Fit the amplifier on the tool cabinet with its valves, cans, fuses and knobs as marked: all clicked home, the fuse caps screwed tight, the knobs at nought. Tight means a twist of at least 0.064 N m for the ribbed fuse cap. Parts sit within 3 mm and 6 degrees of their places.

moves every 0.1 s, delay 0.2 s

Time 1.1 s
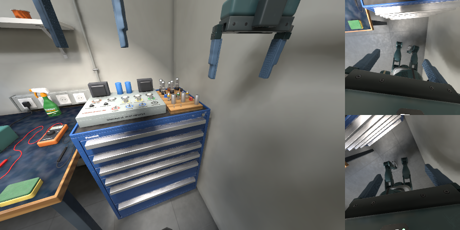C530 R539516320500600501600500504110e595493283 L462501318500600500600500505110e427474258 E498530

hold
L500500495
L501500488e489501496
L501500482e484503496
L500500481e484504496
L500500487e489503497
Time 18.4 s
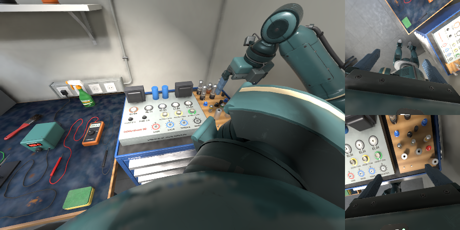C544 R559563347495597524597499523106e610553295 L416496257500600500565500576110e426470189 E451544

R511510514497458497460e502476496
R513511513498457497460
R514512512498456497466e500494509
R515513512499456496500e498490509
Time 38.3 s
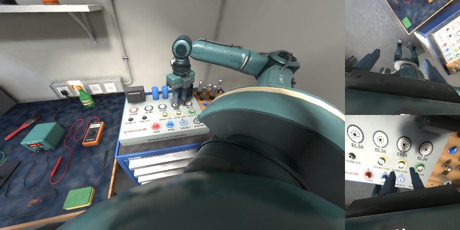C544 R511583360502600500577499564037e581539341 L416497257500600500565500576110e426470189 E451544

R532493526500456500500e512499490
R534495523500456500500e513498489
R536498520501456500500e513499488
R538501518501456500500e514500486
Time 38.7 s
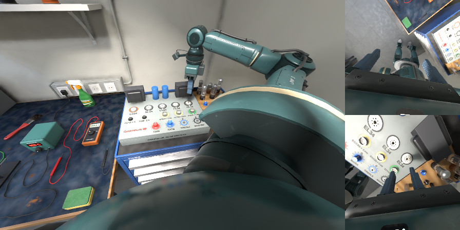C544 R525578372502600499521501598037e587538336 L416496257500600500565500576110e426470189 E451544

R540504515501456499500
R541509512501456499500
R542513510500456500500
R544521506500457500500
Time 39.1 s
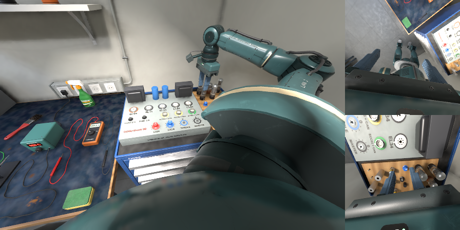C544 R539579379502600499465501594037e593537330 L416496257500600500565500576110e426470189 E451544

R544529503501459500500
R536536500501470500500
R525538499500483500500e507502489
R514532499500492499500
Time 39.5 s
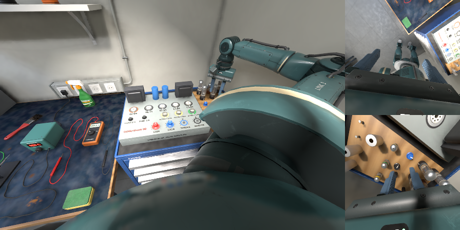C544 R560590382501600499413502549037e600535321 L416496257500600500565500576110e426470189 E451544

R506523499
R502512499
hold
hold
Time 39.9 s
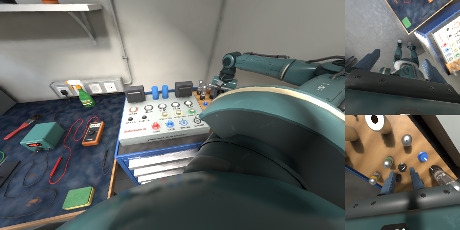C544 R565602381502600499408502539037e602536318 L416496257500600500565500576110e426470189 E451544

hold
R499507500
R498515500
R499517500
R500513500
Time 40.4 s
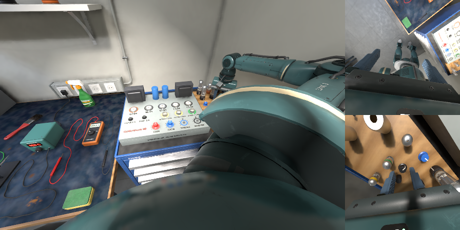C544 R565603382502600499408502540037e602536318 L416496257500600500565500576110e426470189 E451544

R500507500
hold
hold
R500500500500500500463
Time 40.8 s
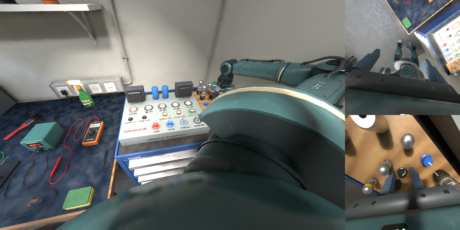C544 R565609381502600499408502540037e601536319 L416496257500600500565500576110e426470189 E451544

hold
hold
hold
hold
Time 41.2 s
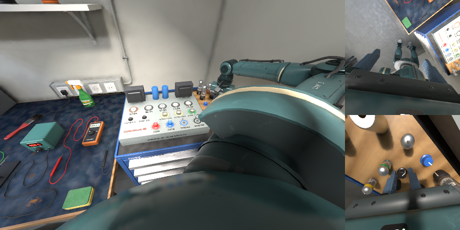C544 R565609381502600499408502540024e601536319 L416496257500600500565500576110e426470189 E451544

hold
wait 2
R499489499
R496477498500502501500
R488469494500510501500
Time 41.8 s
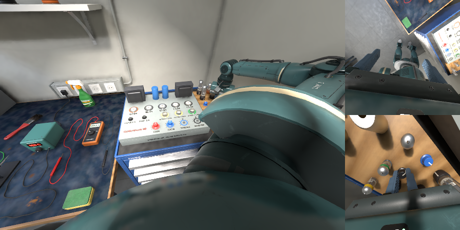C544 R565609381502600499408502540018e601536319 L416496257500600500565500576110e426470189 E451544

R479467488500520500500e502502497
R470472480499531499500
R464480474499539500500
R463488469499543500500
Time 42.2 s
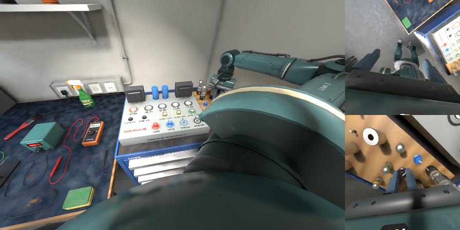C544 R560597379501600499416502554018e602536317 L416496257500600500565500576110e426470189 E451544

R464494465500543500500
R467498462500543501500e500503500
R469500461499543501500
R473502460499542501500
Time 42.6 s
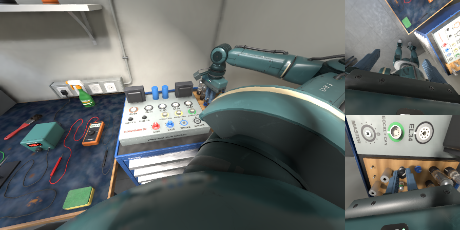C544 R547591368502600499455502589018e602535318 L416496257500600500565500576110e426470189 E451544

R477505462499538500500
R484506470499527500500
R490505479499516501500
R496503490500507501500
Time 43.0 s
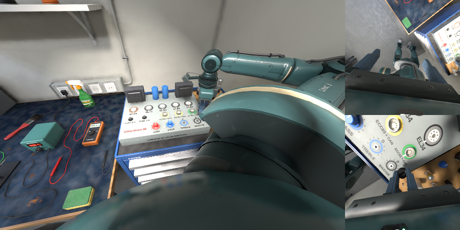C544 R533592348502600500522500598018e601535318 L416496257500600500565500576110e426470189 E451544

hold
hold
R500500500
R500501500
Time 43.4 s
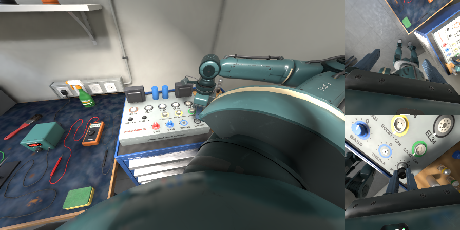C544 R531593343501600500535500593018e601535318 L416496257500600500565500576110e426470189 E451544

R500506500
R501511500500499500500
R501511500
R500508500e501503500
R500508500
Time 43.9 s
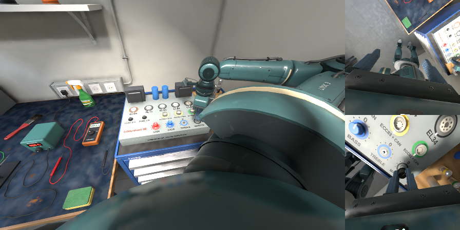C544 R531595343501600500535500594018e601534318 L416496257500600500565500576110e426470189 E451544

R500509500
R500507500
hold
hold
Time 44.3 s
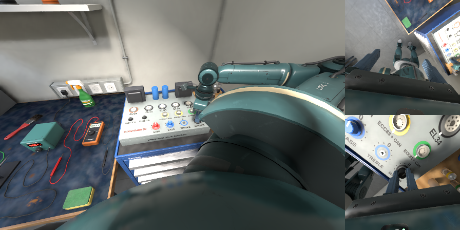C544 R531599343501600500535500594018e601535318 L416496257500600500565500576110e426470189 E451544

hold
R500505500
R500507500
R500510500
R500512500
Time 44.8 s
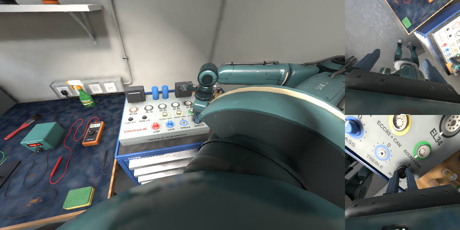C544 R531599343501600500535499594018e601535319 L416496257500600500565500576110e426470189 E451544

R501513500
R501515500
hold
R501514500
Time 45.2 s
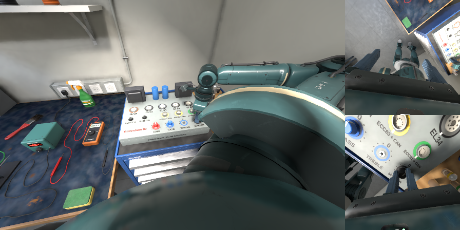C544 R531600343501600501535499594019e601535320 L416496257500600500565500576110e426470190 E451544

R501510500
R501505500
R501502500
R501499500
hold
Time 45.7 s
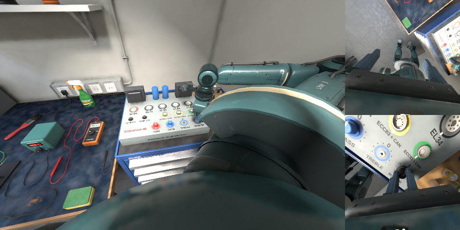C544 R531600343501600500535499594018e601535319 L416496257500600500565500576110e426470189 E451544

hold
hold
R500499500499500499519
R501500500
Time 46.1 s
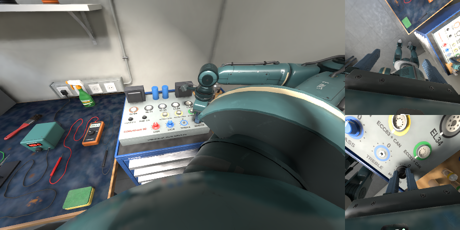C544 R531600343501600500535499594018e601535318 L416496257500600500565500576110e426470189 E451544

hold
R500499500
R500491500
R501483502500498500500
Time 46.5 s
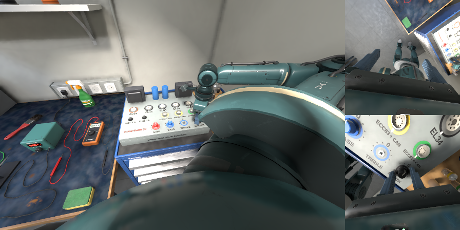C544 R531600343502600499535500594037e601535319 L416496257500600500565500576110e426470189 E451544

R504482509500486500500
R508485518500472500500e501505499
R511490523500463500500
R512494525500459500500
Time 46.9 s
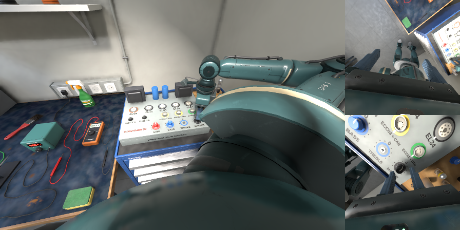C544 R532593346502600499520500598037e601535318 L416496257500600500565500576110e426470189 E451544

R512497526500456500500
R512498527500456500500
R513500527500457500500
R513502527501457500500e497504505
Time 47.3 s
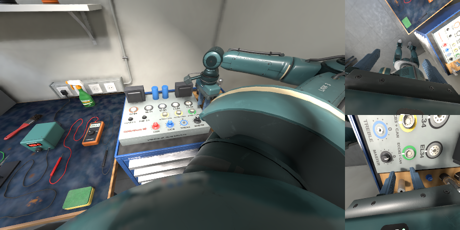C544 R537591357502600499459502591037e601535318 L416496257500600500565500576110e426470189 E451544

R513503527501456500500
R512504527501456500500
R513506527500457500500
R513509527500457500500
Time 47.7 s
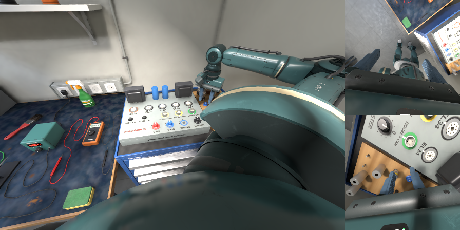C544 R542591367502600499416502555037e600536321 L416496257500600500565500576110e426470189 E451544

R512514526501457500500
R511518524501460500500
R508520516500476500500
R504518508500491500500
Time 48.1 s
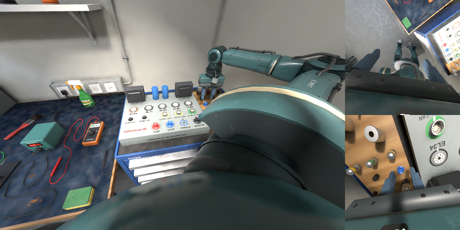C544 R548597380502600499401502486037e597536324 L416496257500600500565500576110e426470189 E451544

R502511503
hold
hold
hold
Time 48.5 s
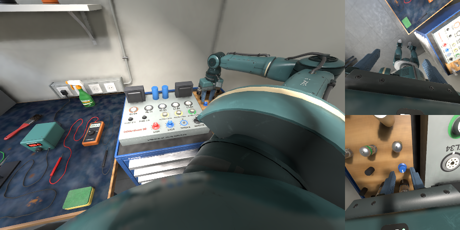C544 R550603384502600498404501471037e596536326 L416496257500600500565500576110e426470189 E451544

R500508500
R500515499e500504501
R500516499
R499513500
R500508500
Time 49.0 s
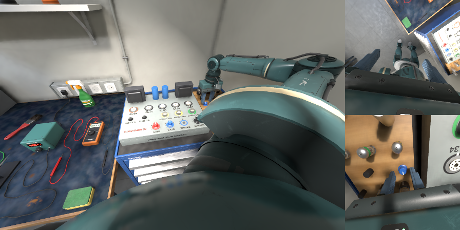C544 R550606383502600498404501471037e596537327 L416496257500600500565500576110e426470189 E451544

hold
hold
R500500500500500500463
hold
hold
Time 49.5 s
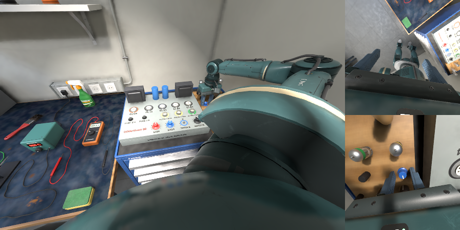C544 R550610383502600498404501471037e595537327 L416496257500600500565500576110e426470189 E451544

hold
hold
hold
hold
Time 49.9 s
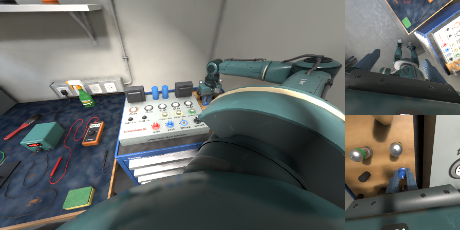C544 R550610383502600498404501471018e595537327 L416496257500600500565500576110e426470189 E451544

hold
R499489499
R498477498
R493470491500501500500
R486468482
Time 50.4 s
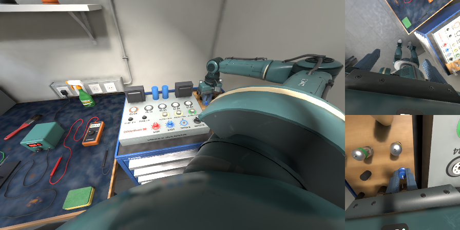C544 R549608383502600498404501471018e595537327 L416496257500600500565500576110e426470189 E451544

R477472472500502500500
R469478463500503500500
R466487458e500502500
R464493456499502500500e498504504
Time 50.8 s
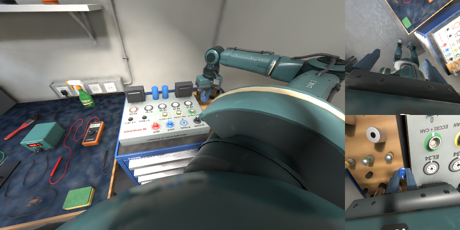C544 R542594374502600500403502474018e597536324 L416496257500600500565500576110e426470189 E451544

R464498456499503500500e493502509
R464501456499503500500e490501513
R466503459499502501500e488503515
R471504465500502501500
